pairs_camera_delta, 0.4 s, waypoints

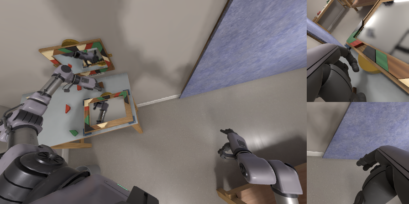R 376 216 579, 0 39 92, 42 -83 35, 96, tips 15 -12 123, 26 105 124, 5 106 125, -16 106 122, -40 102 103. L -435 -92 807, 3 27 96, -100 -1 3, 26, tips 15 -18 108, 23 -74 109, 5 -43 74, -11 -40 66, -27 -38 59. Base. Head 25 67. Camera 757, 0 -39 -92

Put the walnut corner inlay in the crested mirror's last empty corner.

R: position x=+0 y=+0 z=+0 | L: position x=+1 y=-53 z=+31 rotation rx=+5.8 ry=-12.5 rz=-28.8 grip=+1 thumb thumb_x=+0 thumb_y=+1 thumb_z=+0 index index_x=+0 index_y=+0 index_z=+0 middle middle_x=+0 middle_y=+0 middle_z=+0 ring ring_x=+0 ring_y=+0 ring_z=+0 little little_x=+0 little_y=+0 little_z=+0 | base forward=+0 left=+0 turn_left=+0.0 | head pan=-0.1 tilt=+0.0
